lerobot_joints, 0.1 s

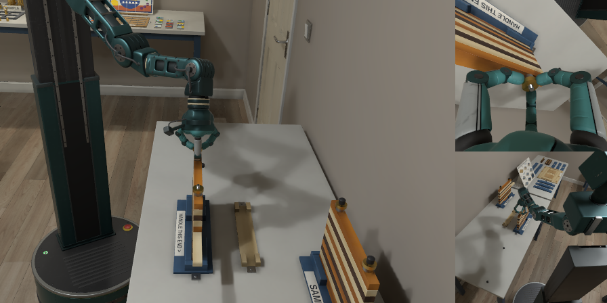R joints -22 51 48 -19 -82 -131, 601 200 224, -23 12 -97, -86 44 26, 23, tips 0 -22 136, 15 9 136, -17 10 136. Torso joints 835. Base. Camera 1570 -326 864, -73 47 -50, 52 85 6
{"j1.pos": -21.7, "j2.pos": 50.8, "j3.pos": 47.9, "j4.pos": -18.6, "j5.pos": -81.8, "j6.pos": -131.3, "grip.pos": 16, "thumb_x.pos": 0.0, "thumb_y.pos": -21.7, "thumb_z.pos": 135.7, "index_x.pos": 15.4, "index_y.pos": 8.9, "index_z.pos": 135.8, "middle_x.pos": -17.2, "middle_y.pos": 10.0, "middle_z.pos": 136.2, "t1.pos": 835.4, "forward.pos": 0.0, "left.pos": 0.0, "turn_left.pos": 0.0}

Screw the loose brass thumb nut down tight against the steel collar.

{"j1.pos": -22.2, "j2.pos": 52.7, "j3.pos": 44.0, "j4.pos": -24.9, "j5.pos": -90.5, "j6.pos": -104.6, "grip.pos": 5, "thumb_x.pos": 0.0, "thumb_y.pos": -15.1, "thumb_z.pos": 132.1, "index_x.pos": 6.9, "index_y.pos": 4.4, "index_z.pos": 130.3, "middle_x.pos": -7.7, "middle_y.pos": 4.9, "middle_z.pos": 129.7, "t1.pos": 835.5, "forward.pos": 0.0, "left.pos": 0.0, "turn_left.pos": 0.0}
